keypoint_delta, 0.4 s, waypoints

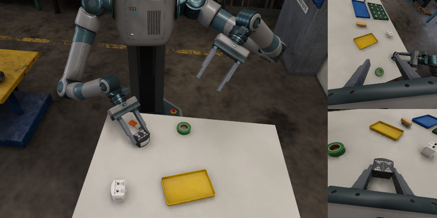R -74 864 682, 52 61 -60, -76 0 -66, 59. L 187 607 746, -50 68 -53, -86 -41 30, 80. Camera 888, 2 71 70, 100 -3 0

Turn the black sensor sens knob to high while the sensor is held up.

R514465493481514496502498504 L484499469514506493486506520
